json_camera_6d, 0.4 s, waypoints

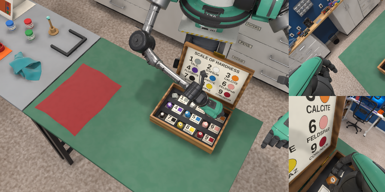R 309 70 1236, 7 37 93, 93 31 -19, 25, tips 15 27 124, 24 65 125, 6 68 125, -10 43 56, -22 42 51. L 424 143 905, 0 54 84, 72 -58 37, 43, tips 15 -6 125, 15 -86 125, 6 -44 75, -10 -40 66, -22 -39 59. Base. Camera 1122, 0 -54 -84
{"right": {"position": [0.309, 0.070, 1.236], "rotation": [0.356, -0.878, 0.319, 0.932, 0.307, -0.194], "gripper": 0.025, "thumb": [0.015, 0.027, 0.124], "index": [0.024, 0.065, 0.125], "middle": [0.006, 0.068, 0.125], "ring": [-0.010, 0.043, 0.056], "little": [-0.022, 0.042, 0.051]}, "left": {"position": [0.424, 0.143, 0.905], "rotation": [-0.694, -0.607, 0.387, 0.720, -0.584, 0.375], "gripper": 0.043, "thumb": [0.015, -0.006, 0.125], "index": [0.015, -0.086, 0.125], "middle": [0.006, -0.044, 0.075], "ring": [-0.010, -0.040, 0.066], "little": [-0.022, -0.039, 0.059]}, "base": [0.000, 0.000, 0.000]}

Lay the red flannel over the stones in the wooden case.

{"right": {"position": [0.270, 0.063, 1.196], "rotation": [0.498, -0.817, 0.290, 0.861, 0.427, -0.276], "gripper": 0.059, "thumb": [0.015, 0.010, 0.124], "index": [0.024, 0.084, 0.125], "middle": [0.006, 0.084, 0.125], "ring": [-0.010, 0.041, 0.064], "little": [-0.022, 0.039, 0.057]}, "left": {"position": [0.360, 0.168, 0.846], "rotation": [-0.463, -0.742, 0.485, 0.886, -0.383, 0.260], "gripper": 0.037, "thumb": [0.015, -0.011, 0.125], "index": [0.015, -0.079, 0.126], "middle": [0.006, -0.043, 0.075], "ring": [-0.010, -0.040, 0.065], "little": [-0.021, -0.039, 0.059]}, "base": [0.000, 0.000, 0.000]}
